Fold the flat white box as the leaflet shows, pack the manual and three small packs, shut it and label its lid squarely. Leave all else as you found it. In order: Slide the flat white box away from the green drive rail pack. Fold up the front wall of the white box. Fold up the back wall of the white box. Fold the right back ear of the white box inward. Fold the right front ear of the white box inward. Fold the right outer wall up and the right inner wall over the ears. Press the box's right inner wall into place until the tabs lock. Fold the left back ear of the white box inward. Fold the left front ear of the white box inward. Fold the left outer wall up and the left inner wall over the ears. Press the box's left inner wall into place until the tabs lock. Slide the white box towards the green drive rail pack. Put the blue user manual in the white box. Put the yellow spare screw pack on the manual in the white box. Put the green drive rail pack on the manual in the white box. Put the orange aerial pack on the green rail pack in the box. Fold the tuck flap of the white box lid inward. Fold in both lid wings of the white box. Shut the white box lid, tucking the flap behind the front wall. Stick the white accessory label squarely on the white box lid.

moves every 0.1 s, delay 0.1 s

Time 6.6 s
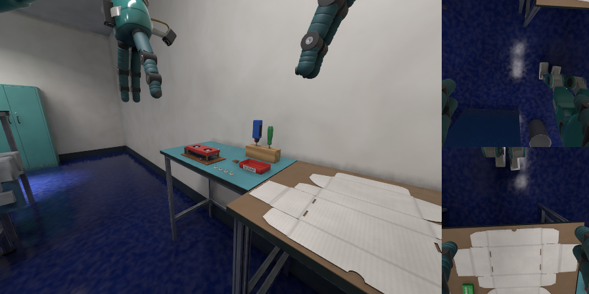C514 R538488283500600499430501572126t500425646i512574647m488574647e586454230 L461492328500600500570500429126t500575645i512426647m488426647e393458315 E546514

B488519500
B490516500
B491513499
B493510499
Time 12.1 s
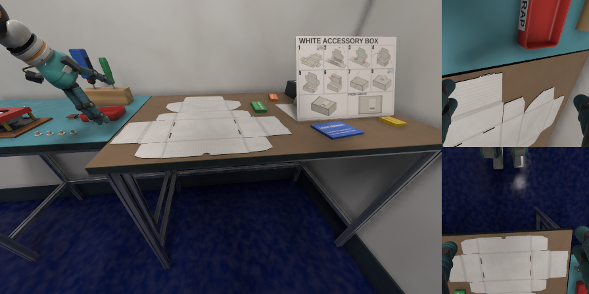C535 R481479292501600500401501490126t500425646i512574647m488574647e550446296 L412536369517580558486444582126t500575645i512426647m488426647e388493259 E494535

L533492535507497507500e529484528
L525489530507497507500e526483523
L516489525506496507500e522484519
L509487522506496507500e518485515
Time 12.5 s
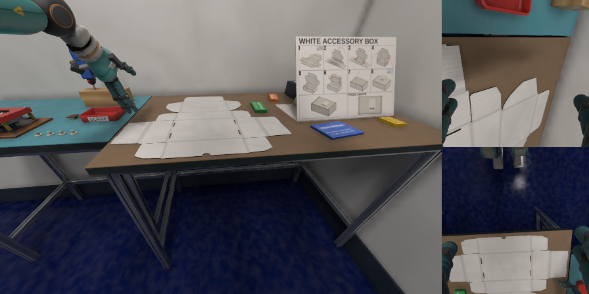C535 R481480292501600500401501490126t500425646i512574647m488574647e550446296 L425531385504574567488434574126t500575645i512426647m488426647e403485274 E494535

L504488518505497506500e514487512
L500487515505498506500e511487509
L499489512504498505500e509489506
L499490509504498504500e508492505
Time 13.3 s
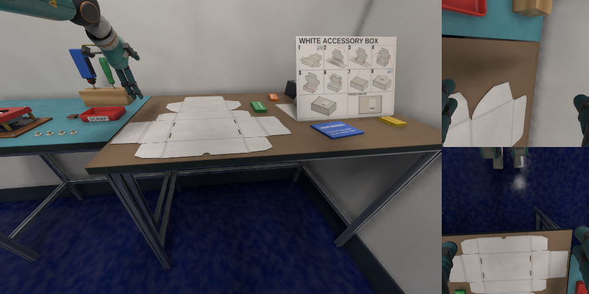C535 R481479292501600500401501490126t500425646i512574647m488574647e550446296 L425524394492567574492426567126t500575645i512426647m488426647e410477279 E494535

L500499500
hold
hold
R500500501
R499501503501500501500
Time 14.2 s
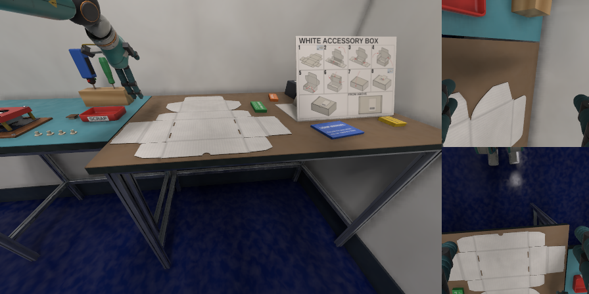C535 R479481296495600503400496492126t500425646i512574647m488574647e552447297 L425523394492567574492426567126t500575645i512426647m488426647e410477279 E494535

R495504522505503507500e506512503
R495505525506503508500e509512503
R496506529507504509500e511514503
R496505533508505510500e512515502
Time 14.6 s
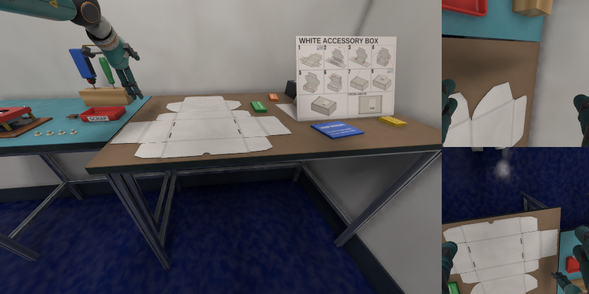C535 R477483306486598510401486496126t500425646i512574647m488574647e555451298 L425524394492567573492426567126t500575645i512426647m488426647e410477279 E494535

R498505537510506511500e514517502
R500505541511506511500e515518502
R503504544513506511500e516519502
R507503548514506510500e517520501
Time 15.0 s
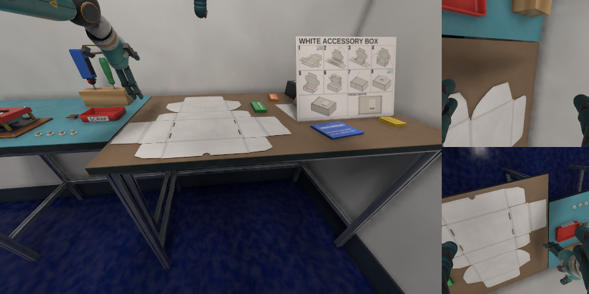C535 R476485323472592527404470501126t500425646i512574647m488574647e560459299 L425524394492567574492426567126t500575645i512426647m488426647e411477279 E494535

R511502550516506510500e518522500
R515500552518507509500e519523498
R521500553519508508500e520524497
R527498553520507507500e522524496
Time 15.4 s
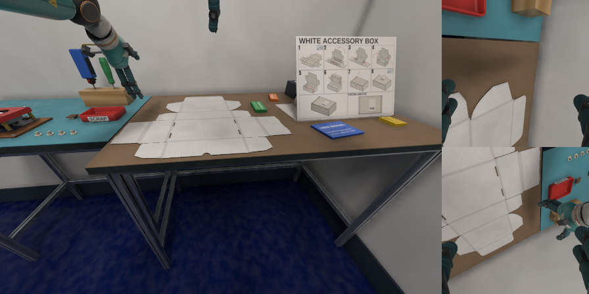C535 R481485346464578551410457501126t500425646i512574647m488574647e568468299 L425523394492567574492426567126t500575645i512426647m488426647e410477279 E494535

R533498552522507505500e523525494
R539496550523508502500e523526492
R544494546524508499500e523525490
R548495542525507497500e525526489
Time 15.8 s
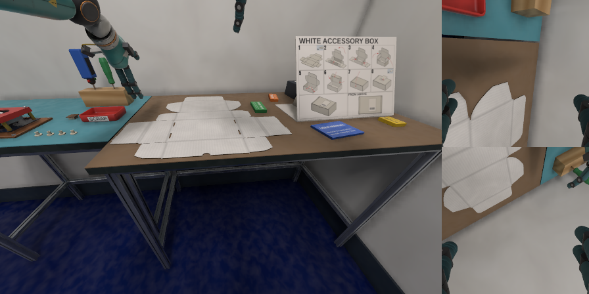C535 R497483370467554577412452496126t500425646i512574647m488574647e578479296 L425523394492567574492426567126t500575645i512426647m488426647e410477279 E494535

R552492537526507494500e525526487
R554493530526507491500e525526485
R553491523527506488500e525523483
R551492517526505485500e523522482
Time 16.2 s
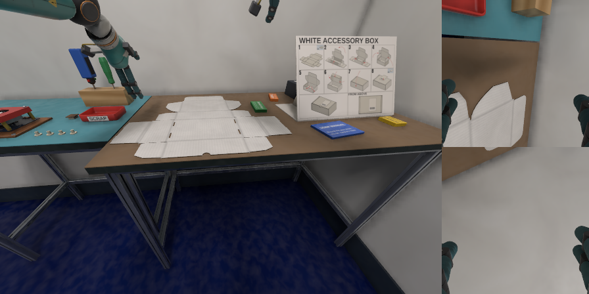C535 R520479385479523595407465488126t500425646i512574647m488574647e588489290 L425523394492567574492426567126t500575645i512426647m488426647e410477279 E494535

R546491511525504483500e521520482
R539490506524503481500e518517483
R528490502523501480500e515514485
R516490500522499479500
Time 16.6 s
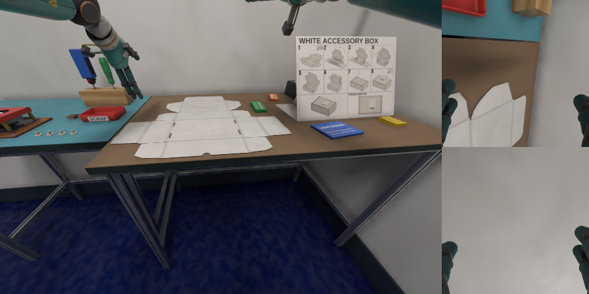C535 R539474390485492599401497485126t500425646i512574647m488574647e598498283 L425524394492567574492426567126t500575645i512426647m488426647e410477279 E494535

R504493499520496479500
R493494499517494479500
R482498499515491479500e499502500
R473505500512489479500e496498503
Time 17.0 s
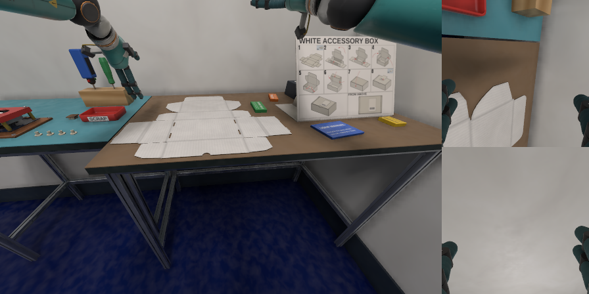C535 R539470389472471591407533482126t500425646i512574647m488574647e601502279 L425524394492567574492426567126t500575645i512426647m488426647e410477279 E494535

R468511501508488478500e492497506 L500500500
R464516503504488478500e488496509
R464525505500488478500e487495510
R467530506498489477500e486493511
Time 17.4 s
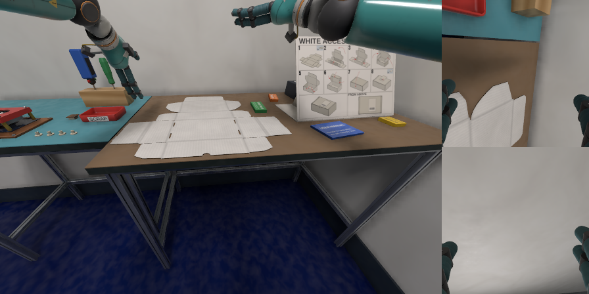C535 R524477390446476581428563471126t500425646i512574647m488574647e598501281 L425524394492567574492426567126t500575645i512426647m488426647e410477279 E494535

R473534507496491476500e486491511
R480536509494494477500e486490511
R487539510492496477500e486490511
R494540511491499477500e486490510
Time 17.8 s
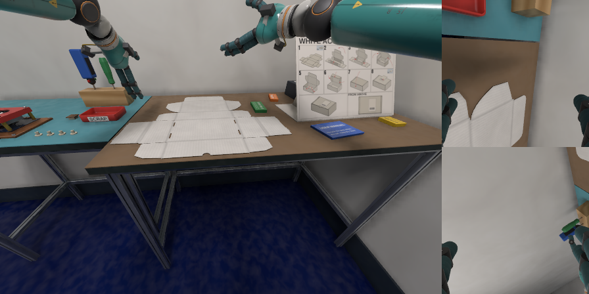C535 R512493393433503574458580459126t500425646i512574647m488574647e592498286 L425524394492567574492426567126t500575645i512426647m488426647e410477279 E494535

R502538512491501477500e487490509
R508535512491503478500e487491508
R514533511491505479500e488491507
R518527511492507481500e488491506
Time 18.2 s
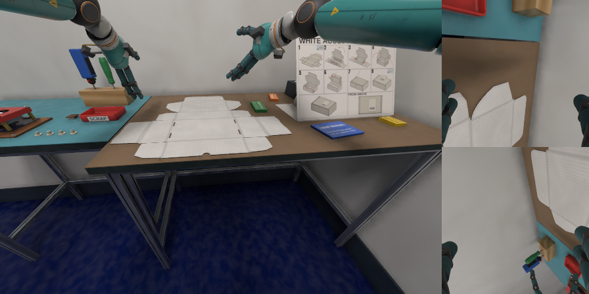C535 R515511399443538573487584447126t500425646i512574647m488574647e584493291 L425524394492567574492426567126t500575645i512426647m488426647e410477279 E494535

R520523510492508482500e489492506
R522521509493509483500e490493506
R523516508495509485500e491493505
R523509507496509487500e491492504
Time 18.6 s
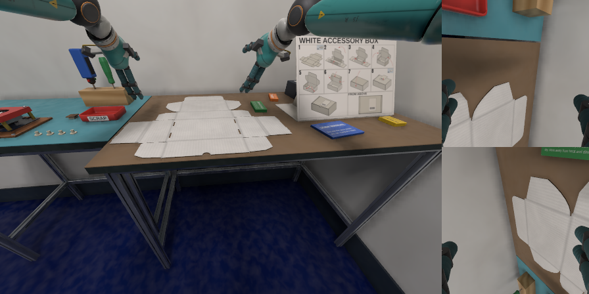C535 R525521403465557574501579439126t500425646i512574647m488574647e580489293 L425523394492567574492426567126t500575645i512426647m488426647e410477279 E494535

R522509505496508488500e491494503
R520508504497508489500e492496503
R518504504498507491500e494496503
R515502503498506493500e495496503
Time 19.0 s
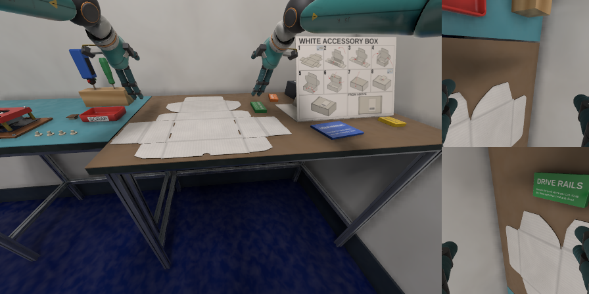C535 R535524405483565574506576435126t500425646i512574647m488574647e577487294 L425524394492567574492426567126t500575645i512426647m488426647e411477279 E494535

R512501502498505494500
R508500501499503496500
R505500501500502498500
hold
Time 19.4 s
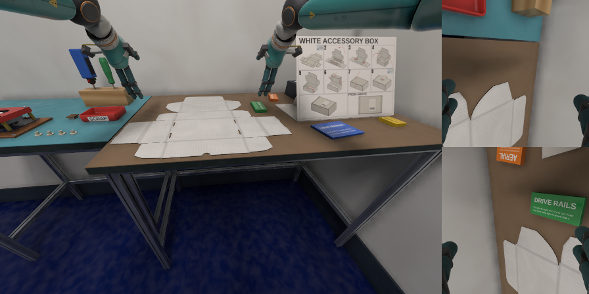C535 R539524406491567574507574434126t500425646i512574647m488574647e576486295 L425523394492567574492426567126t500575645i512426647m488426647e410477279 E494535

hold
R500508500 L500508500
R500516500 L500517500
R500526499 L500526500501500501500
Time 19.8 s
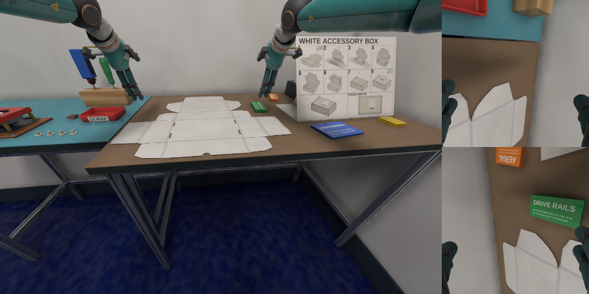C535 R539527406492567574507574434126t500425646i512574647m488574647e575487295 L425526394492567574492426567126t500575645i512426647m488426647e411478279 E494535

R500530500 L500528501
R500526500 L501526500
R500518500 L501518500
R500509500 L500509500
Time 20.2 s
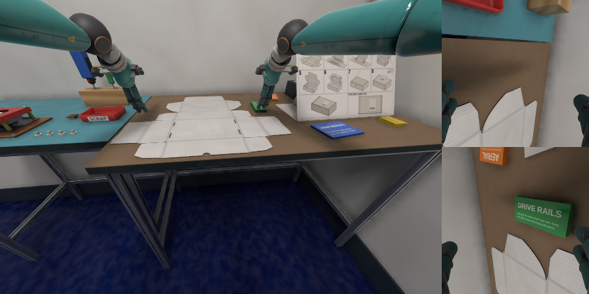C535 R539538406492567574507575434126t500425646i512574647m488574647e573491294 L425537394492566574493425566126t500575645i512426647m488426647e413484279 E494535

hold
L500500500
hold
R500501499 L500501499
R501507498499501499500 L500506498
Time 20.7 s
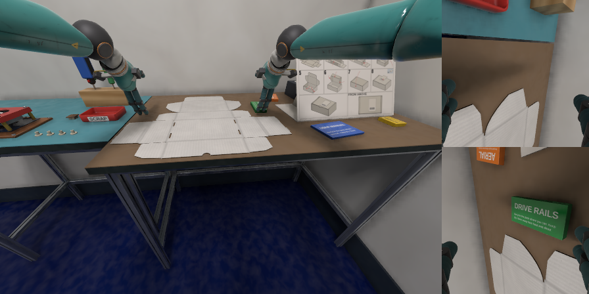C535 R539540406492567574507575434126t500425646i512574647m488574647e572492294 L425539394492566574493425566126t500575645i512426647m488426647e414485279 E494535

R503512497 L500511497499501499500
R502512498 L501512497
R501508499 L501510498
L501508499
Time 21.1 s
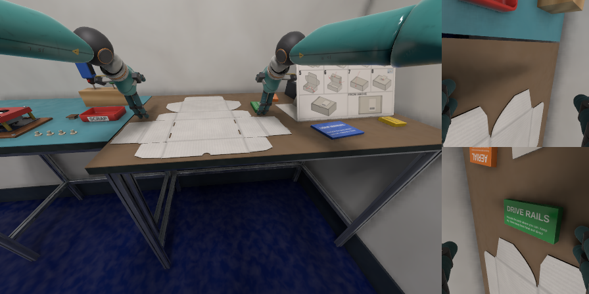C535 R540543405493567574507574433126t500425646i512574647m488574647e572494293 L425542393493567574493426567126t500575645i512426647m488426647e414487278 E494535

L500506499
R500502500
hold
Rm500502499 L500503501
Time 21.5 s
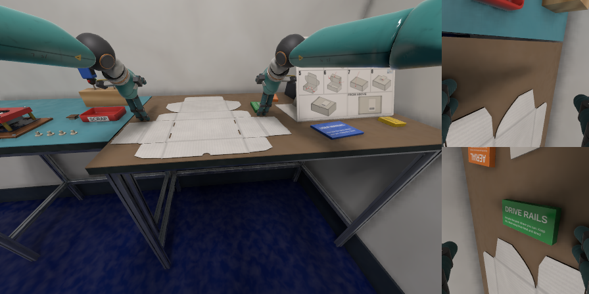C535 R540544405493567574507574433126t500425646i512573647m488572647e571494293 L426544393493567574493426567126t500575645i512428647m488427647e415488279 E494535

Li500498499
Ri500502499m500503499 Lm500498499
R500501497 L500502497i500497499
R501501493i500503499m500504499 L501502492
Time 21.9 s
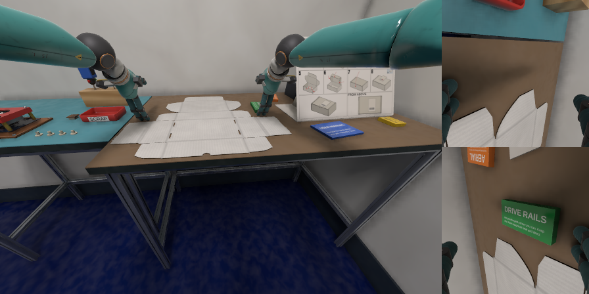C535 R540544405493568573507574433126t500425646i512572647m488572647e571494293 L426544393493568573493426567126t500575646i512428647m488428647e415488279 E494535

R502500489m500505498 L501501489i500495499m500496499
R502500486i500504499m500506498 L501501486i500494498
R503500480i500504499m500506498 L502501478i500494497m500495498
R503500473i500504498m500506497 L503502471i500493497
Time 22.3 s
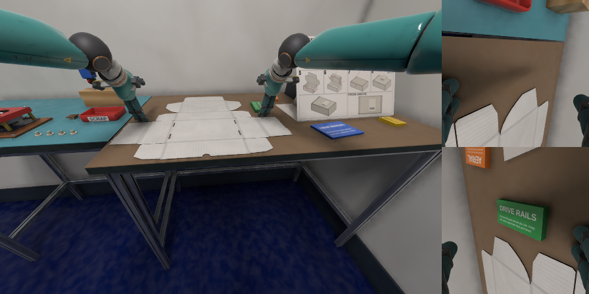C535 R541544398493567574507574433126t500425646i512573647m488573647e581497290 L427544386493567574493426567126t500575646i512429648m488428648e405488274 E494535

R504501467 L503502467m500494498
R504501466 L503502465i500493497m500494497
R504500466 L503502465m500494498
R504500467i500503499m500505498 L503503465i500494497
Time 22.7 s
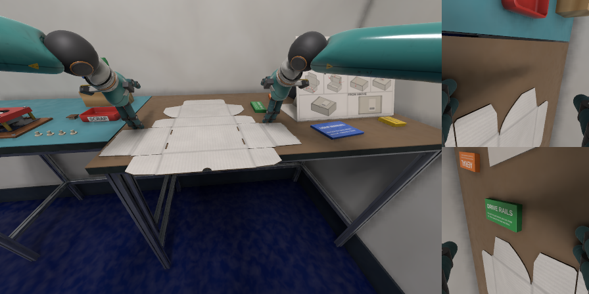C535 R542544385493568573507574433126t500425646i512575646m488574646e591500285 L428544374493567574493425566126t500575646i512427647m488427647e396489268 E494535

R504500467501500500500 L503502465499500500500
R504501467 L503502465m500495497
R504501470i500501500 L503502469i500495498m500495497
R503501476 L502502476
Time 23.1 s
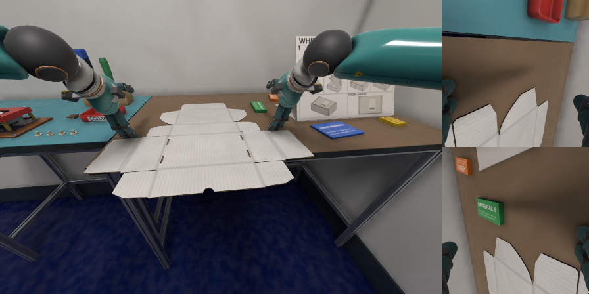C535 R543544371493567574507574434126t500425645i512575646m488575646e601503278 L429544359493567574493426567126t500575645i512425646m488426647e387489260 E494535

R502501487i500501500m500503499 L501502486
R501501495
Ri500501499 Li500496499
Ri500501499 Lm500497499
